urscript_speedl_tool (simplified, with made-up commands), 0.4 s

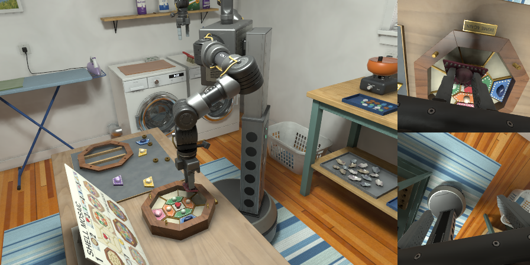R -112 306 2003, 0 100 0, 37 0 93, 110. L -65 662 881, 0 100 0, 40 1 -92, 29. Base. Camera 763, -2 46 89, 100 5 0

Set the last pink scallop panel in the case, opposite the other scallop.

right: speedl(in_tool([0.000, 0.000, 0.000, 0.00, 0.00, 0.00]), a=5)
right: rq_move(0)
left: speedl(in_tool([0.032, 0.045, 0.010, -0.01, 0.01, -0.15]), a=5)
left: rq_move(255)
set_base([0.000, 0.000, 0.000])
